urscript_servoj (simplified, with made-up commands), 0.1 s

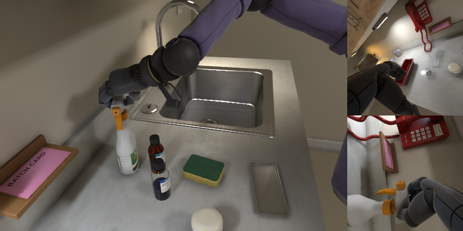R joints -46 134 39 88 50 -65 59, 630 -491 211, 8 -63 -77, 94 -22 27, 18, tips 17 23 105, 26 57 106, 7 58 106. L joints 120 12 -80 95 78 -99 81, 477 -6 319, 0 0 -100, -100 0 0, 83, tips 17 11 104, 26 -92 107, 7 -92 107. Torso joints 347. Camera 737 32 499, -36 -76 -55, -88 46 -6
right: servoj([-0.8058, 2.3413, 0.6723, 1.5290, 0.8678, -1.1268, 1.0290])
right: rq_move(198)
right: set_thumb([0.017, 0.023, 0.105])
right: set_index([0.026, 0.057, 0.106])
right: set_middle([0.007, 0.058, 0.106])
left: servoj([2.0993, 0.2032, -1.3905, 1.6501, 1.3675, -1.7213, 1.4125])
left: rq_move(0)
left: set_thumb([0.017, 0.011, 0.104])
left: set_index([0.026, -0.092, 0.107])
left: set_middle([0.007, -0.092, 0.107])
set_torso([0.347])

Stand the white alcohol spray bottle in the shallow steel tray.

right: servoj([-0.7789, 2.3484, 0.6766, 1.5028, 0.9392, -1.1498, 0.9641])
right: rq_move(243)
right: set_thumb([0.022, 0.059, 0.087])
right: set_index([0.026, 0.032, 0.092])
right: set_middle([0.007, 0.043, 0.100])
left: servoj([2.0995, 0.2042, -1.3901, 1.6518, 1.3677, -1.7217, 1.4134])
